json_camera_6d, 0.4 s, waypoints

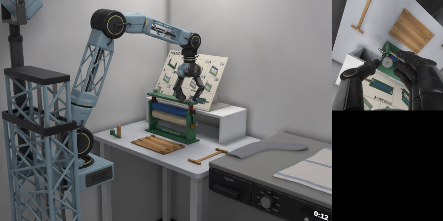R 113 -67 2198, 0 96 27, -97 -7 24, 40, tips 0 -33 176, 30 30 178, 0 30 178, -30 30 178. Camera 754, 0 -96 -26
{"arm": {"position": [0.113, -0.067, 2.198], "rotation": [-0.250, 0.257, -0.934, -0.968, -0.066, 0.241], "gripper": 0.040, "thumb": [0.000, -0.033, 0.176], "index": [0.030, 0.030, 0.178], "middle": [0.000, 0.030, 0.178], "ring": [-0.030, 0.030, 0.178]}}

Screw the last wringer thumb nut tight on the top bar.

{"arm": {"position": [0.114, -0.066, 2.198], "rotation": [-0.251, 0.260, -0.932, -0.968, -0.084, 0.237], "gripper": 0.037, "thumb": [0.000, -0.031, 0.176], "index": [0.030, 0.028, 0.178], "middle": [0.000, 0.028, 0.178], "ring": [-0.030, 0.030, 0.178]}}
